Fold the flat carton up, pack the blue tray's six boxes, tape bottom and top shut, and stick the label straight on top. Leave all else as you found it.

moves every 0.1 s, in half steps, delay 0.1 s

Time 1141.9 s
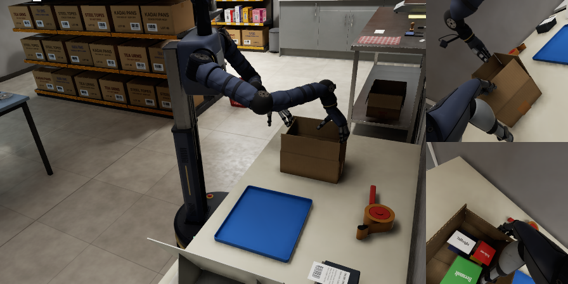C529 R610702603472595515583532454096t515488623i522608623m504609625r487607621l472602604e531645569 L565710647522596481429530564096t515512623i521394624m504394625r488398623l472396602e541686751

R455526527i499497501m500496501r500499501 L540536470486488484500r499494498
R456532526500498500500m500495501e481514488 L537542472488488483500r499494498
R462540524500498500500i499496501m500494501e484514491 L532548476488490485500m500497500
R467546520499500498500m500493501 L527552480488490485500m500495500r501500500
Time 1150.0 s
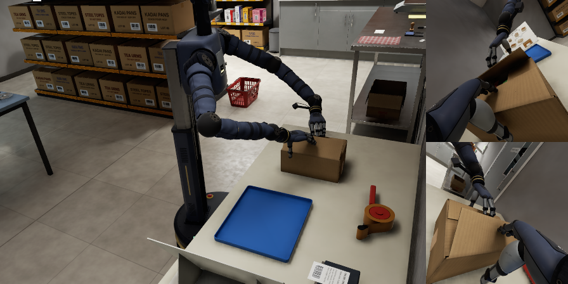C529 R580719601532593516584464541096t515488623i520605624m504606625r487607622l472604603e482652546 L604728637493589454513546588096t515512623i520405627m504394625r487393622l472396602e569659732

R505546513499500498500 Li502501500
R503524508m501500500 Li502500500
Ri499499501 Li502502501
Li501501500
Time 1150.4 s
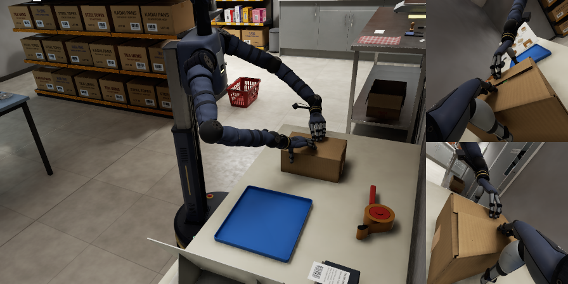C529 R582727604535592517583461540096t515488623i522608623m503607624r487607622l472604603e482660550 L604728638493589455513546588096t515512623i521403627m504394625r487393622l472396602e569659732

Ri499498501m501499501 Li501500500
R496480495m502498501 L501478504
R491442486 L503442509
R485420476m501497502 L507420514i501500500
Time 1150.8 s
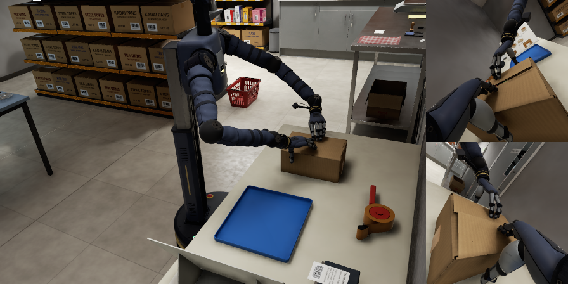C529 R582723604535592517583461540096t515488623i521607624m504608625r487607622l472604603e481656548 L604724638493589455513546588096t515512623i521402626m504394625r487393622l472396602e571656736

R479420465i499498501m500499501 L505420513
R475426454i500499500m499500500 L505424509i500497499
R469432445i501500500 L505434507i499493498
R477456459i500502499 L502456506i499493498
